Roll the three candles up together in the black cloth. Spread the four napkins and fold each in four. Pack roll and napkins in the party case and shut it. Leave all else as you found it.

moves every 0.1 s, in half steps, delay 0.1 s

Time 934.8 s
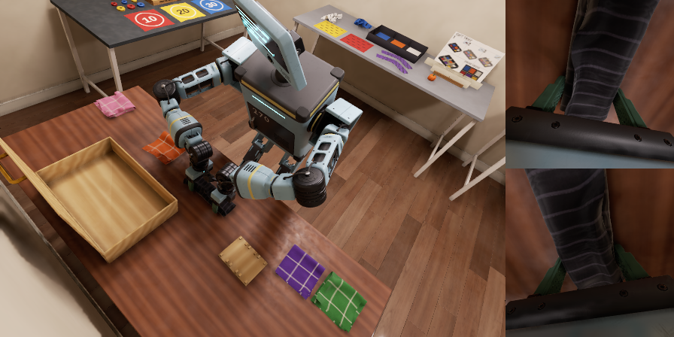C550 R491749429500600500435500424073e448685493 L518751406500600500564500576074e578658374

R500502500
R500502500500500500497 L500500500500500500497
hold
R500502500500500500497 L498502499500500500497
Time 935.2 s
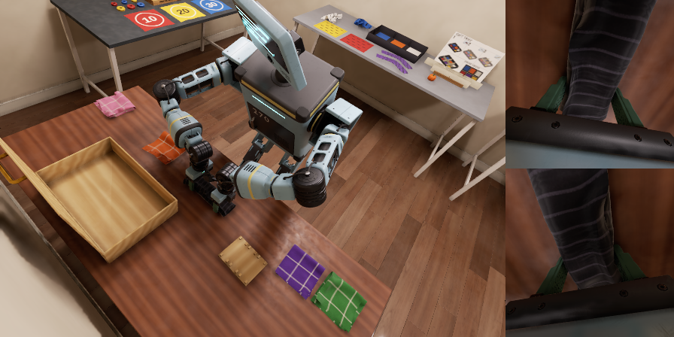C550 R491749429500600500435500424069e447685493 L518751406500600500564500576068e578658374

hold
R500502500502500501497 L500500500500500500497
hold
R500502500500500500497 L500502500500500500497
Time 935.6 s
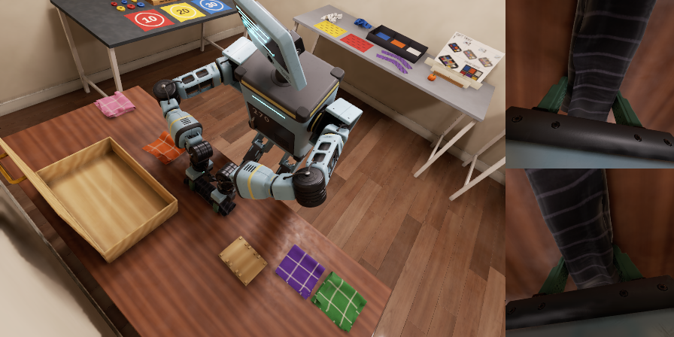C550 R491749429500600500435500424064e448685492 L518751406500600500565500576065e578658374

L500502500500500500497
R500502500500500500497 L500500500500500500497
R500502500500500500497 L500500500500500500497
R500502500500500500497 L500502500500500500497
L500502500500500500497
L500500500500500500497
R500500500500500500497 L500500500500498500497
L500502500500498500497
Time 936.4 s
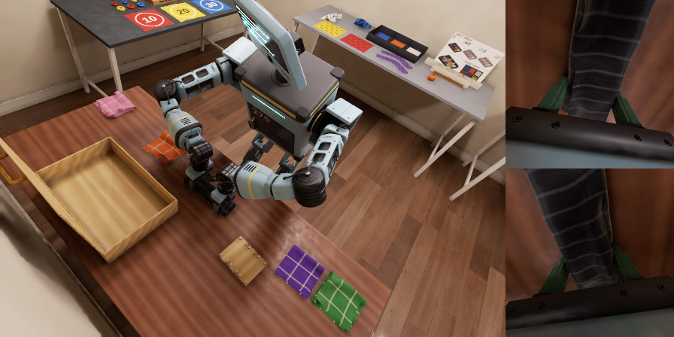C550 R491749429500600500435500424064e448685493 L518751406500600500565500576064e578658374

R500502500500500500497
R500502500500500500497 L500500500
hold
R500502500500500500497
R499502502500500500497
L498502499
R500502500500500500497
R500502500500500500497 L498500499
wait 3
L500502500
hold
hold
L500500500
hold
hold
R500502500500498500504 L500500500500500500504
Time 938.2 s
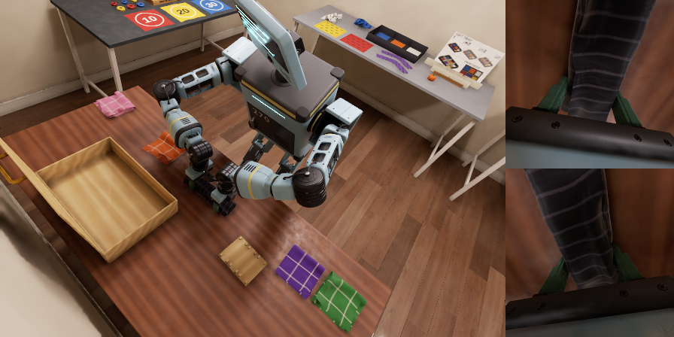C550 R491749429500600500435500424064e448685493 L518751406500600500565500576065e578658374

hold
hold
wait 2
R499500502
R499498502 L498498499
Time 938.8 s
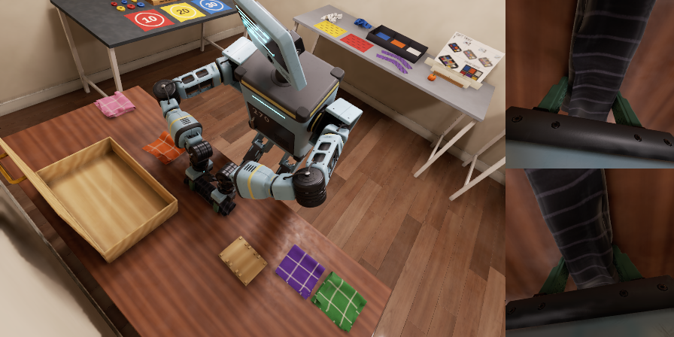C550 R491749429500600500435500424063e447685493 L518751406500600500565500576064e578658374

R500496500 L498494499
R502492501 L500492500
R502488501 L500490500
R500488500500500500493 L500490500500500500504
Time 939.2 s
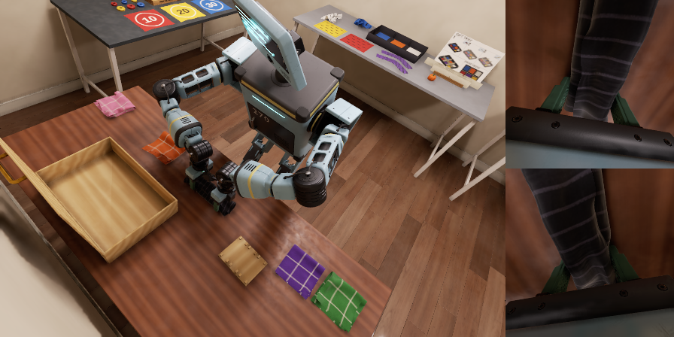C550 R491748429500600500436500424058e447685493 L518750406500600500565500576059e578658374

R498488499 L500490500
R500488500500500500493 L501488498500500500504
R500488500 L501488498500500500504
R500488500500500500493 L500488500500500500504
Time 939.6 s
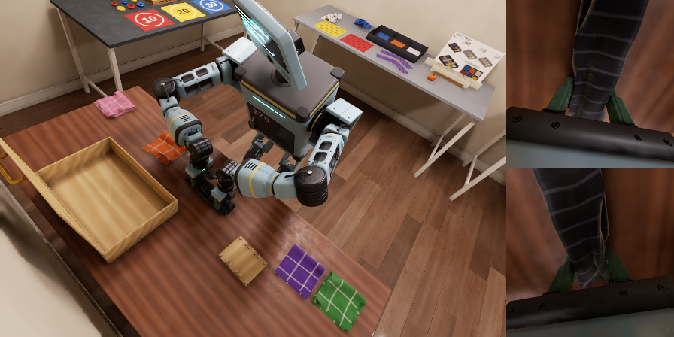C550 R491745429500600500435500424045e447683493 L518747406500600500565500576047e578657374

R500490500 L499490502500500500504
R500492500500500500493 L500492500500500500504
R501494498 L500494500500500500504
R501496498500500500493 L500496500500500500504
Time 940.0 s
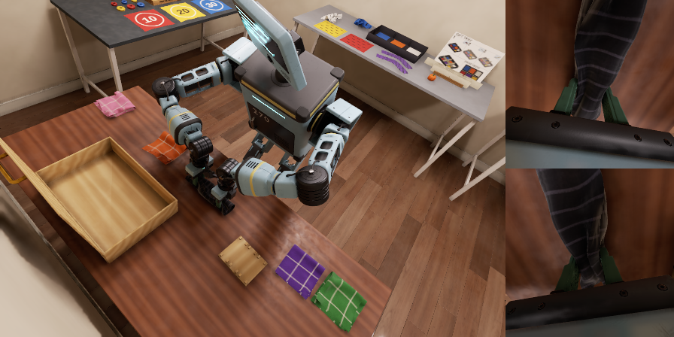C550 R490743429500600500435500424031e447682493 L518745406500600500565500576036e579655374

L500498500500500500504
R500500500500500500493 L500500500500500500504
L502500501500500500504
L502502501500500500504
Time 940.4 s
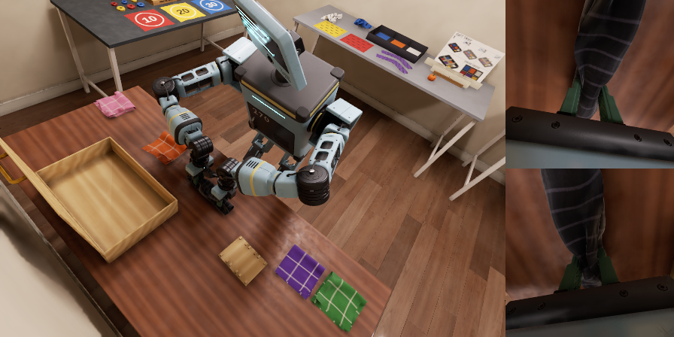C550 R491743429500600500435500424025e447682493 L518744406500600500565500576027e579655374

hold
R500500500501500498493 L498502499500498500504
R500500500501500498504
hold
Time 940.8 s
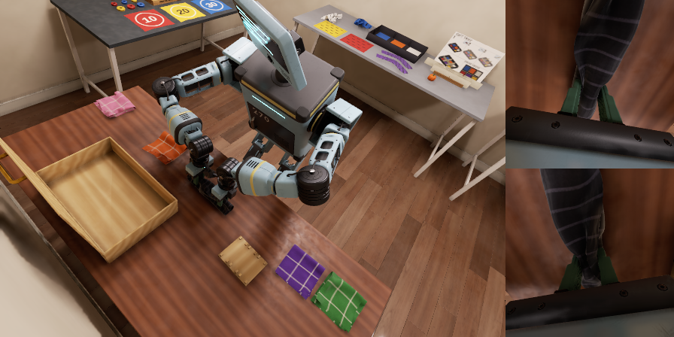C550 R491743429500600500435500424024e447682493 L518744406500600500565500576026e579655374

hold
R500502500500500500492 L498504499500500500492
R500500500 L498502499
hold
R500496500 L498498499
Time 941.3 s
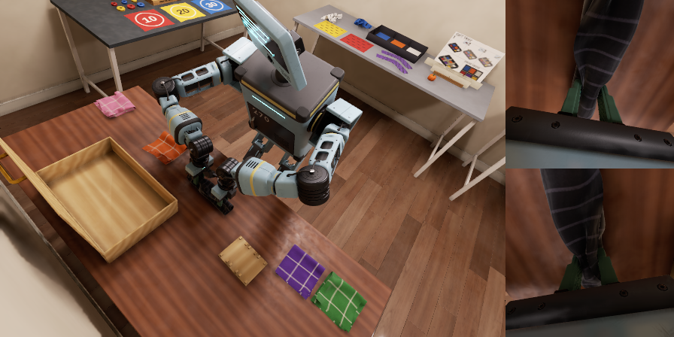C550 R491743429500600500436500424024e447682493 L518744406501600500565499576026e579655374

R500494500 L500496500
R500492500 L500494500
R500492500 L499492497
R500492500 L499490497
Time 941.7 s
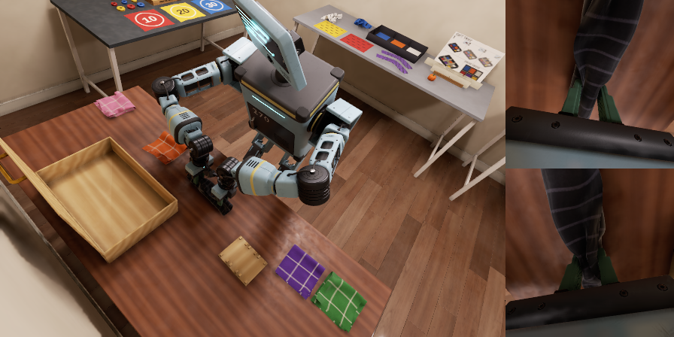C550 R491742429500600500436500424024e447682493 L518743406500600500565500576025e579655374

R502490501 L500490500
R502490501 L500490500
R500490500 L500490500
R500492500 L500490500
